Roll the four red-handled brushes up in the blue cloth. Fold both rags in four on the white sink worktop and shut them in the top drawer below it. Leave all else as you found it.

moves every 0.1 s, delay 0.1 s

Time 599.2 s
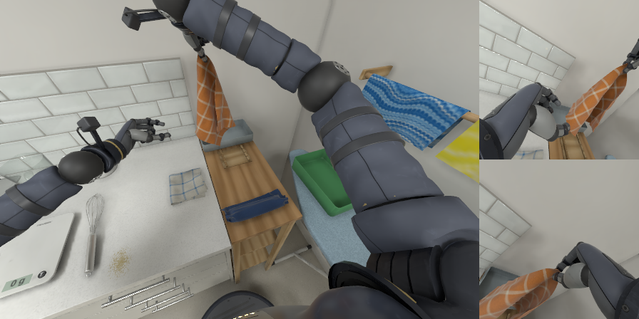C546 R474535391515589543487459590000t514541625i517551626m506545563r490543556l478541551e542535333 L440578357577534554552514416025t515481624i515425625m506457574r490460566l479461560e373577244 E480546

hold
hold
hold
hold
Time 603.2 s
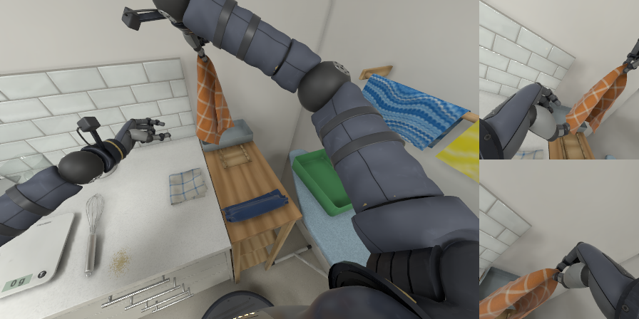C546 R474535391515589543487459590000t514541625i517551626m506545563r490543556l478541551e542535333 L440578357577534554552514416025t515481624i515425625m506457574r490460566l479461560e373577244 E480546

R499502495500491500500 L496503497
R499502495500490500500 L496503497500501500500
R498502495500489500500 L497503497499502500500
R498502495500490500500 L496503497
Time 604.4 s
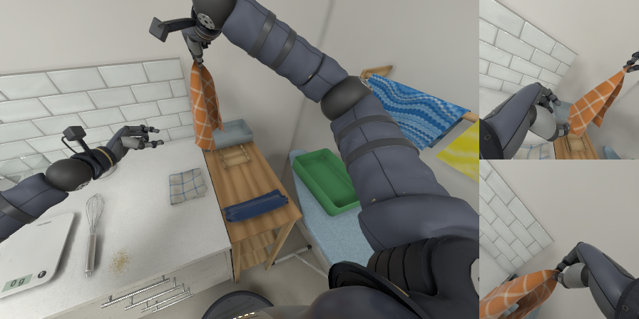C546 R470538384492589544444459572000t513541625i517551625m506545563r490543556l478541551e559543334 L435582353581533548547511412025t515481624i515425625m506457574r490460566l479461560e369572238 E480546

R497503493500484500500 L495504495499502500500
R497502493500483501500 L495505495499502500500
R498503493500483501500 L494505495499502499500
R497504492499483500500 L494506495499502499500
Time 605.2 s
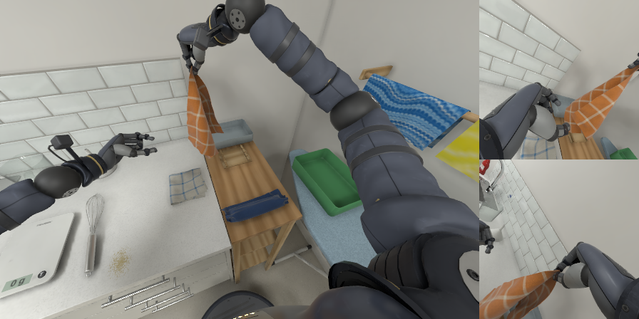C546 R467540377473589536417459539000t513541625i517551625m506545563r490543556l478541551e565550334 L430587349584532543543508410025t515481624i515425625m506457574r490460566l479461560e367565235 E480546

R496503493500483501500 L497507496499503499500
R496503493500483500500 L497507496499503499500
R497504493500484500500e497504501 L498507497499503499500
R497504493500484500500e496502501 L499507497499503499500
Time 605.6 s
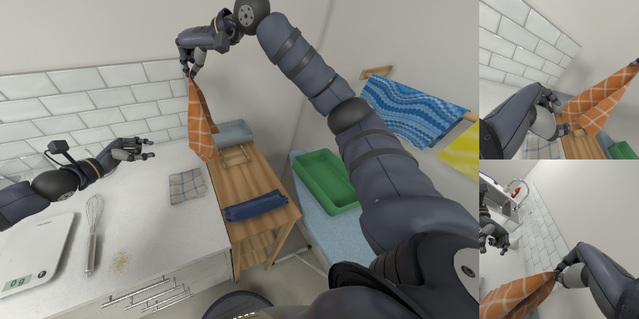C546 R464542373463589526410459513000t513541625i517550625m506545563r490543556l478541551e564554334 L428590347587532538538506408025t515481624i515425625m506457574r490460566l479461560e367557236 E480546

R497504494500485500500e494503501 L499507497499503499500
R497503494500485500500e491505501 L499507498499503500500
R497503494500486500500 L499507498498503500500
R496503494500487500500 L500507498498503500500
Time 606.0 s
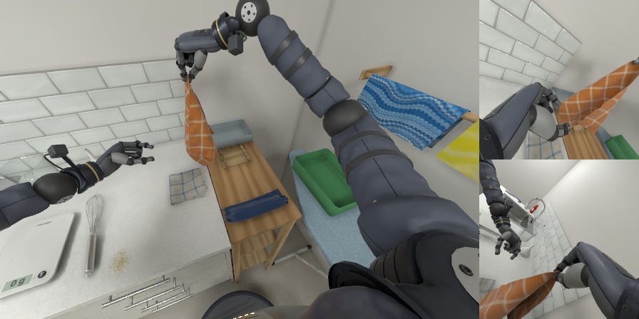C546 R463543371459589519409459495000t512541625i517550625m506545563r490543556l478541551e562555335 L428593346589532534535505406025t515481624i515425625m506457574r490460566l479461560e367554237 E480546

R497502495500488500500 L500506498499503499500
R497503495500488500500 L500506498499503499500
R498502495500488500500 L500506498
R497502495500489500500 L500506498499502500500
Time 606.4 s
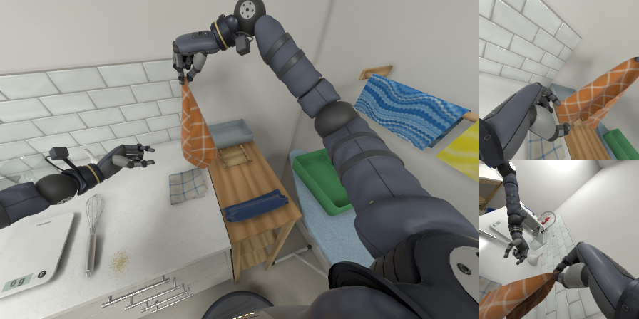C546 R462545368456589511412459478000t512541625i517550625m506545563r490543556l478541551e557556335 L428596345590531529530502405025t515481624i515425625m506457574r490460566l479461560e368551239 E480546

R498502496500490499500 L500505498499502499500
R497502495500490499500 L500504499500502499500
R498502496500490500500 L501505498499502500500
R498502496500491500500 L501505498499502500500
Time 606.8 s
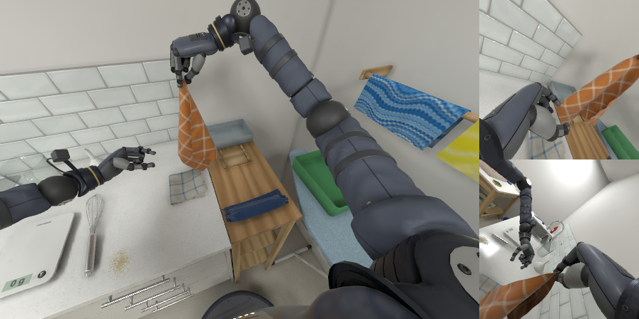C546 R460546366455589504416459464000t512541625i517550625m506545563r490543556l478541551e552556335 L428598345591531527528501404025t515481624i515425625m506457574r490460566l479461560e368551241 E480546

R499501498500495500500
hold
L500500500
hold
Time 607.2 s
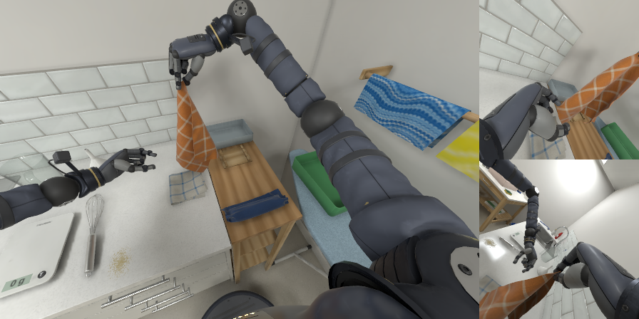C546 R460546365455589500419459457000t511541625i517550625m506545563r490543556l478541551e549555335 L428599344592531525526500403025t515481624i515425625m506457574r490460566l479461560e369550241 E480546

hold
hold
hold
hold
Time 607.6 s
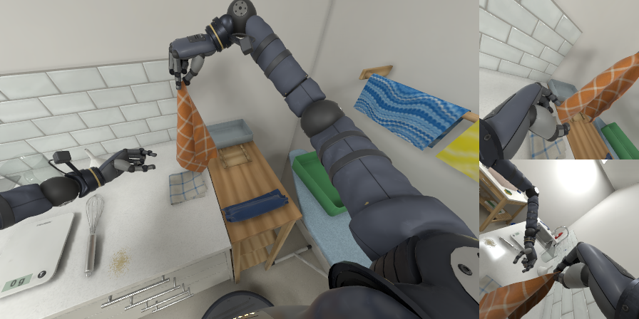C546 R460546365455589500419459458000t511541625i517550625m506545563r490543556l478541551e549555335 L428599344592531525526500403025t515481624i515425625m506457574r490460566l479461560e369550241 E480546

hold
hold
hold
hold
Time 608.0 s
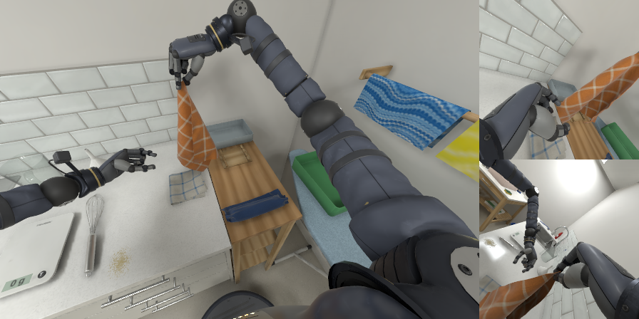C546 R460546365455589500419459458000t511541625i517550625m506545563r490543556l478541551e549555335 L428599344592531525526500403025t515481624i515425625m506457574r490460566l479461560e369550242 E480546

hold
hold
hold
hold
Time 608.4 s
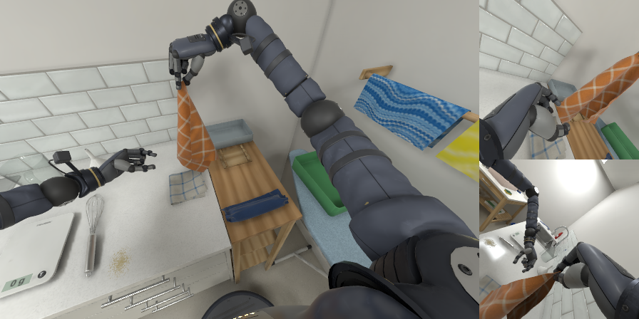C546 R460546365455589500419459458000t511541625i517550625m506545563r490543556l478541551e549555335 L428599344592531525526500403025t515481624i515425625m506457574r490460566l479461560e369550242 E480546

hold
hold
hold
hold
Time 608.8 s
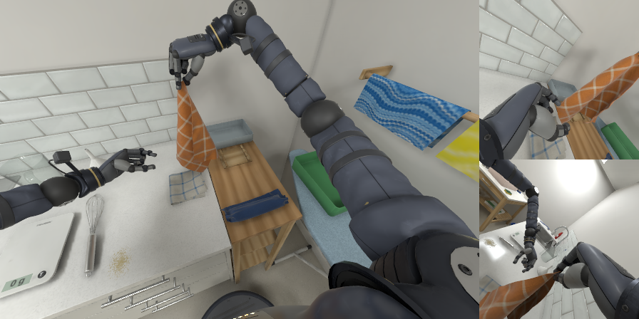C546 R460546365455589500419459458000t511541625i517550625m506545563r490543556l478541551e549555335 L428599344592531525526500403025t515481624i515425625m506457574r490460566l479461560e369550242 E480546

hold
hold
hold
hold
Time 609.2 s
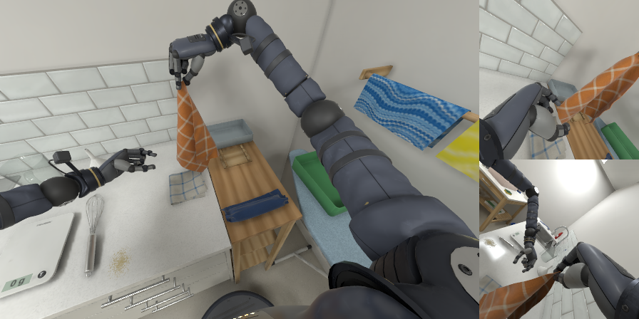C546 R460546365455589500419459458000t511541625i517550625m506545563r490543556l478541551e549555335 L428599344592531525526500403025t515481624i515425625m506457574r490460566l479461560e369550242 E480546

hold
hold
hold
hold
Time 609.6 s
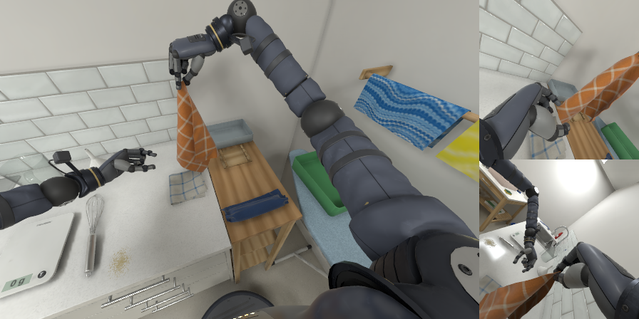C546 R460546365455589500419459458000t511541625i517550625m506545563r490543556l478541551e549555335 L428599344592531525526500403025t515481624i515425625m506457574r490460566l479461560e369550242 E480546

hold
hold
hold
hold
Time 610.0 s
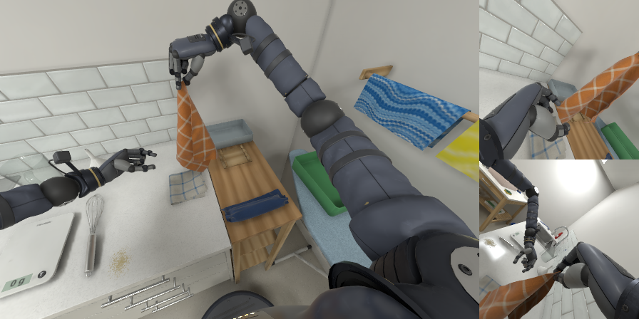C546 R460546365455589500419459458000t511541625i517550625m506545563r490543556l478541551e549555335 L428599344592531525526500403025t515481624i515425625m506457574r490460566l479461560e369550242 E480546

hold
hold
hold
hold
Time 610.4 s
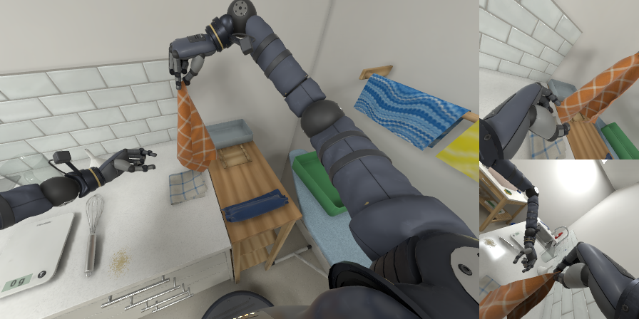C546 R460546365455589500419459458000t511541625i517550625m506545563r490543556l478541551e549555335 L428599344592531525526500403025t515481624i515425625m506457574r490460566l479461560e369550242 E480546

hold
hold
hold
hold
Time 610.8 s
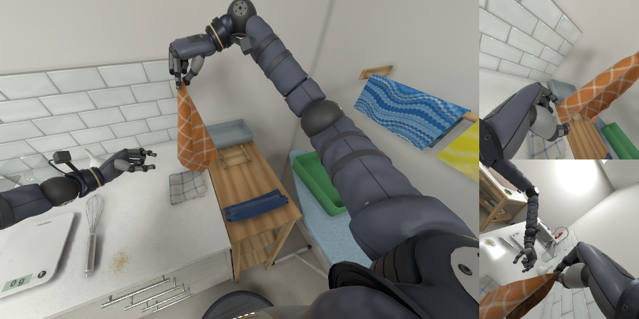C546 R460546365455589500419459458000t511541625i517550625m506545563r490543556l478541551e549555335 L428599344592531525526500403025t515481624i515425625m506457574r490460566l479461560e369550242 E480546

hold
hold
hold
hold
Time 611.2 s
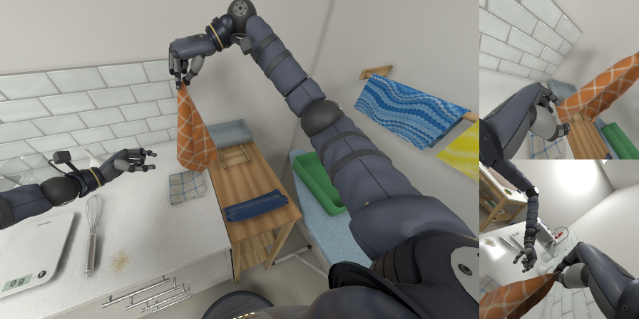C546 R460546365455589500419459458000t511541625i517550625m506545563r490543556l478541551e549555335 L428599344592531525526500403025t515481624i515425625m506457574r490460566l479461560e369550242 E480546

hold
hold
hold
hold
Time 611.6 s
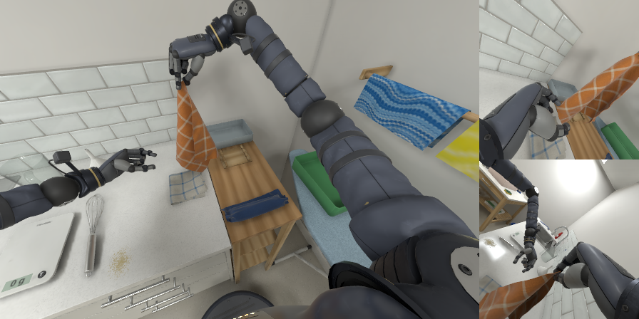C546 R460546365455589500419459458000t511541625i517550625m506545563r490543556l478541551e549555335 L428599344592531525526500403025t515481624i515425625m506457574r490460566l479461560e369550242 E480546

hold
L506501500501500498500t500498500i500501500
L512503500501500496500t500491499i501508499m500500499r500500498l500500498
L515504500501499495500t500498500i500502500m500500501r500500499l500500499
L517504501501499495500t500490499i501509499m500500499r500500498l500500499
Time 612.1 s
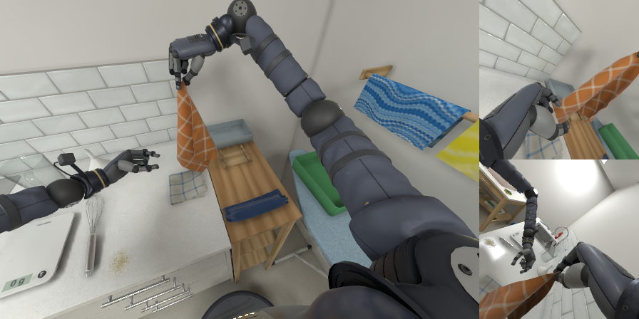C546 R460546365455589500419459458000t511541625i517550625m506545563r490543556l478541551e549555335 L431600344593527525526500403018t515476624i515429625m506457574r490460565l479461559e369553242 E480546

L518505501502499495500t500503501i500498501m500500501r500500501l500500501
L521504501502499494500
L522505501502498493500
L523506501502498493500t500502500
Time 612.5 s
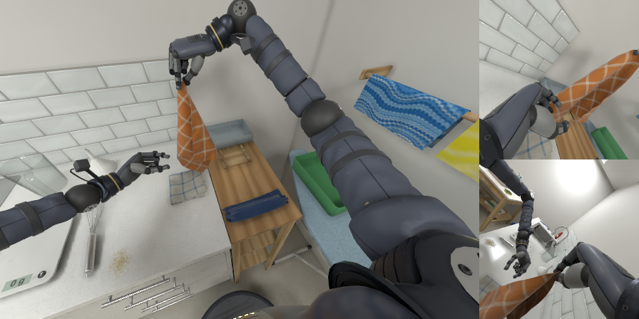C546 R460546365455589500419459458000t511541625i517550625m506545563r490543556l478541551e549555335 L440601345594519527528500404020t515477625i516428626m506457574r490460566l478461559e369563242 E480546

L524506502502498493500
L525504503502498494500
L525503505501498496500
L523502507
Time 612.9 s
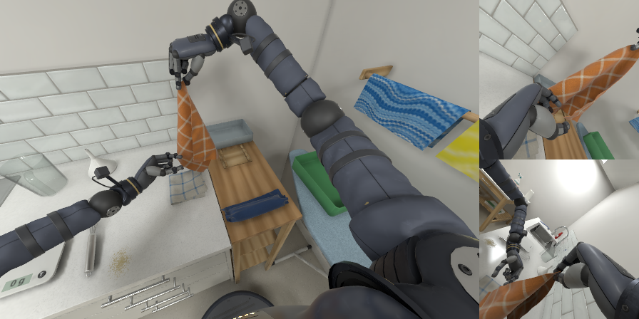C546 R460546365455589500419459458000t511541625i517550625m506545563r490543556l478541551e549555335 L450603346595509530531500405021t515478625i516428626m506457575r490460566l478461560e373578243 E480546

L522501508500499500500
L520501508
L518501506500499500500
L516500506500498500500
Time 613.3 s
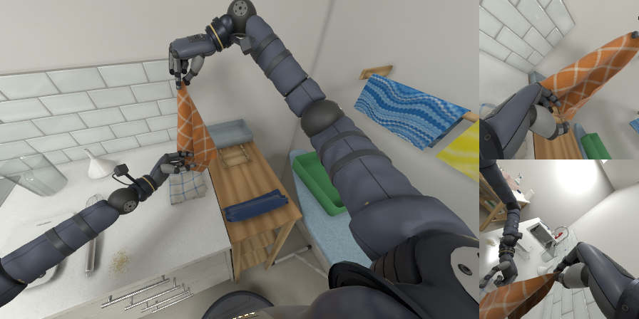C546 R460546365455589500419459458000t511541625i517550625m506545563r490543556l478541551e549555335 L459604350595509531531500405021t515478625i516428626m506457575r490460566l478461560e380592244 E480546

L514501505
L512501505
L508500503500499500500
hold
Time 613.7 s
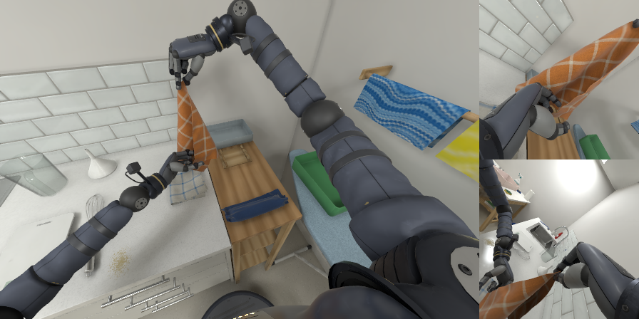C546 R460546365455589500419459458000t511541625i517550625m506545563r490543556l478541551e549555335 L465604352594509533533500406021t515478625i516428626m506457575r490460566l478461560e389605243 E480546

hold
hold
hold
hold
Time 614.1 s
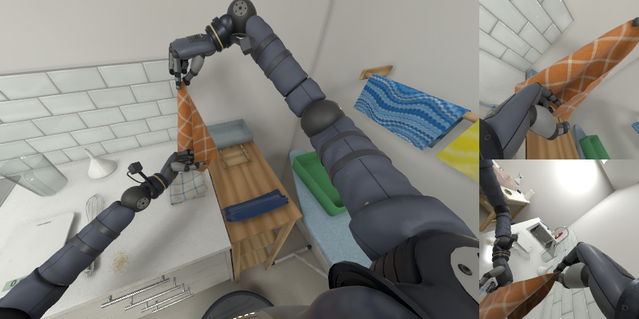C546 R460546365455589500419459458000t511541625i517550625m506545563r490543556l478541551e549555335 L465604352594509533534500406021t515478625i516428626m506457575r490460566l478461560e391608243 E480546

hold
hold
hold
hold
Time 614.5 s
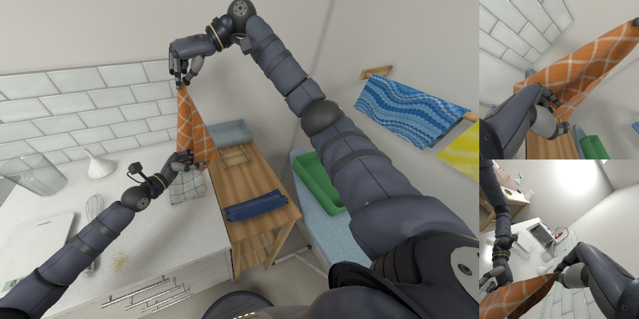C546 R460546365455589500419459458000t511541625i517550625m506545563r490543556l478541551e549555335 L465604352594509533534500406021t515478625i516428626m506457575r490460566l478461560e391608243 E480546

hold
hold
hold
hold
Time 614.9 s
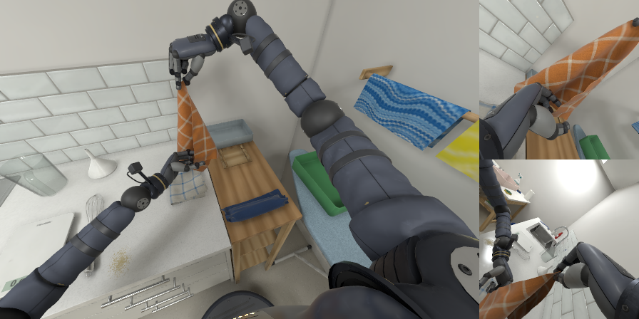C546 R460546365455589500419459458000t511541625i517550625m506545563r490543556l478541551e549555335 L465604352594509533534500406021t515478625i516428626m506457575r490460566l478461560e391607243 E480546

hold
hold
hold
hold
L499500501t500494500i500505500
